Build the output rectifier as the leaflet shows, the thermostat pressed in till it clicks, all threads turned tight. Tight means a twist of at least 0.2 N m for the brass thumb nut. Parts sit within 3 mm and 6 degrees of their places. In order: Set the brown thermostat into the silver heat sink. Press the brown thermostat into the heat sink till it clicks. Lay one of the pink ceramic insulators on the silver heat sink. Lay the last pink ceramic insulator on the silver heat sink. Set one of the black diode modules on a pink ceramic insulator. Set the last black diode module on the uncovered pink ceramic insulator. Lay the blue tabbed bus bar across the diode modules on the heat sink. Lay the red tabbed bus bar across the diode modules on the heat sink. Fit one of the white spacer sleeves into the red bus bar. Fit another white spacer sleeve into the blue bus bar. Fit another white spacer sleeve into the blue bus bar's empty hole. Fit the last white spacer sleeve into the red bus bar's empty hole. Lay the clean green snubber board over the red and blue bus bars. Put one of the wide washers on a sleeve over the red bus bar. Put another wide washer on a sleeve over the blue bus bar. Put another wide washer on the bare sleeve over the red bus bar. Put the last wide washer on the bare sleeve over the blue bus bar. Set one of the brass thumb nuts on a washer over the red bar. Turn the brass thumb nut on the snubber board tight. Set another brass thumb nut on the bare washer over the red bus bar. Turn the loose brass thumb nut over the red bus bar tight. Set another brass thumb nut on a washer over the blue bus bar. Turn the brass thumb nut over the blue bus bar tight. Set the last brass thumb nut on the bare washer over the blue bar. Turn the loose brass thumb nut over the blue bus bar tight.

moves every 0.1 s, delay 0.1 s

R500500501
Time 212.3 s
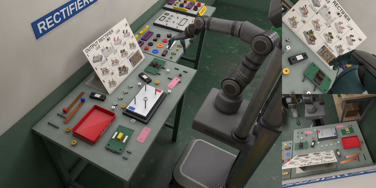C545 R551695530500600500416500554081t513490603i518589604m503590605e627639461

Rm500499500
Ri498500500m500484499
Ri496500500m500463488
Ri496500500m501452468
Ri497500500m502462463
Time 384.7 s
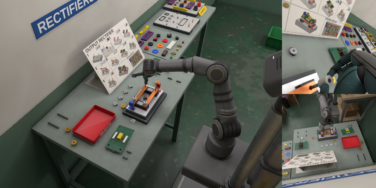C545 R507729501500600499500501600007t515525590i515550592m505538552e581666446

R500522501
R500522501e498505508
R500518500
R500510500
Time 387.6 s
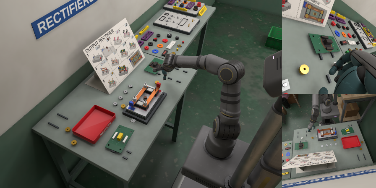C545 R536733519500600499499501600018t514518591i514560592m505536562e593662443

R529532572e508534550
R517534567e501539550
R505533557e494541544
R497526540
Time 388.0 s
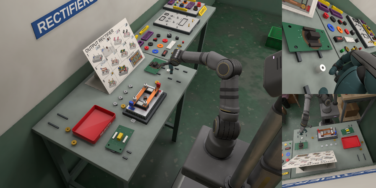C545 R547744543500600499499501600018t514518591i514560592m505536562e597672459

R496515522
R497506509
hold
hold
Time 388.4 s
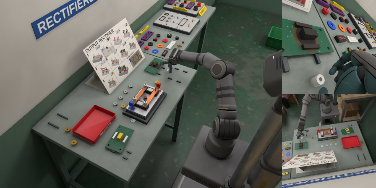C545 R547750554500600500499500600018t514518591i514560592m505536562e595681467

hold
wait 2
R499500499
hold
hold
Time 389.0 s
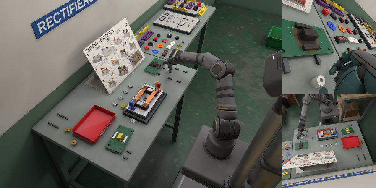C545 R546751554500600500499500600018t514518591i514560592m505536562e594681467

hold
R498504501
R497509503
R497513503
R498514502
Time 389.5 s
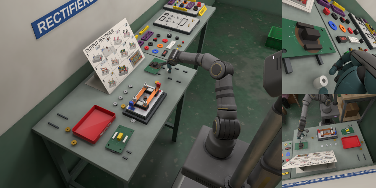C545 R546752554500600500499500600018t514518591i514560592m505536562e594682468

R499509501
R499505500
hold
hold
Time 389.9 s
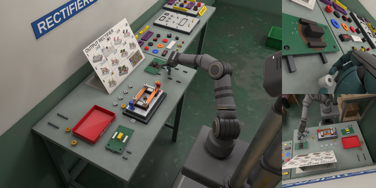C545 R545755554500600500499500600018t514518591i514560592m505536562e593683469

hold
Rt501505500i501494500
hold
hold
Rt500503500i500494500
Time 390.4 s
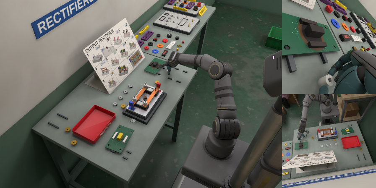C545 R545756554500600500499500600012t514522591i515555592m505536562e593683469

Ri500494500
Rt500502500i501494500
Rt500500499i500499499
Rt500501499i500498498
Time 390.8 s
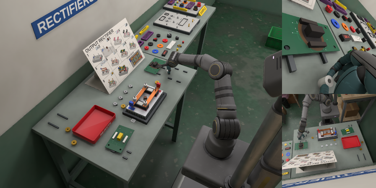C545 R545756554500600500499500600008t514523591i515551593m505536562e593683469

Rt501504498i501496497m500500498
Rt500505498i501494497m500500497
R499488498498498499500
R497468495493492497500t500505498i501493497m500500497
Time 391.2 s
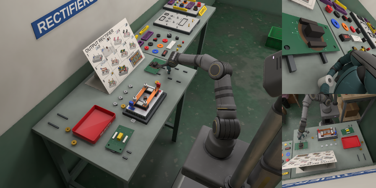C545 R545756554500600500499500600006t515525590i515550592m505536560e593683469

R492449484486483495500t500503499i501495498m500500497
R485441469477471493500t500501500i501496499
R478445453472461493500m500500497e498508506
R473453441470453496500t500502499i501495498e493511507
